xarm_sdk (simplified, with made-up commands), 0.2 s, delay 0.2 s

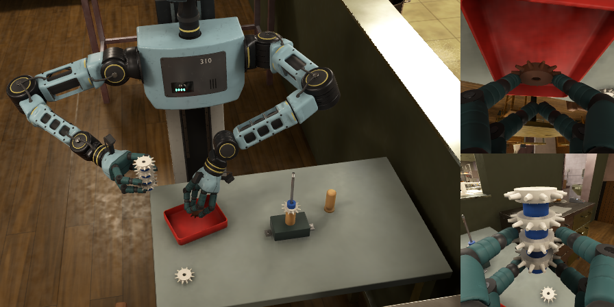R 505 -170 271, 71 70 -3, 70 -71 -1, 40, tips 19 -28 130, 19 28 130, -19 17 130, -19 -18 131. L 428 -57 65, 20 -49 -85, 92 39 -1, 33, tips 19 24 131, 19 -26 132, -19 -5 128, -19 8 129. Base. Camera 1501 -85 1200, -75 10 -66, 16 99 -3
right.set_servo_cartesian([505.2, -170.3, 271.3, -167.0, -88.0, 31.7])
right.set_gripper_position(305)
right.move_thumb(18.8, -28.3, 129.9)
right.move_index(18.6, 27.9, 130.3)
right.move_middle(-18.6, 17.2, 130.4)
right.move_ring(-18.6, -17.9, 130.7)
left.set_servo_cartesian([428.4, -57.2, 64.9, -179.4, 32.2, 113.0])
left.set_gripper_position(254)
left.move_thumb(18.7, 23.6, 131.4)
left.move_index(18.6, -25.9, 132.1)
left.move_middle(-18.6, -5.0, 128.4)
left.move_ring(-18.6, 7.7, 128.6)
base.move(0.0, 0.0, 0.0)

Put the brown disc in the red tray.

right.set_servo_cartesian([505.3, -170.3, 271.4, -168.5, -88.0, 33.2])
right.set_gripper_position(194)
right.move_thumb(18.1, -13.4, 126.1)
right.move_index(19.6, 1.2, 121.3)
right.move_middle(-17.6, 2.4, 124.4)
right.move_ring(-17.6, -2.8, 125.4)
left.set_servo_cartesian([427.9, -58.4, 41.6, -180.2, 31.7, 112.1])
left.set_gripper_position(139)
left.move_thumb(18.7, 12.5, 128.4)
left.move_index(18.6, -7.8, 127.1)
left.move_middle(-18.6, -1.1, 126.8)
left.move_ring(-18.6, 3.7, 127.0)
base.move(0.0, -0.1, 0.0)
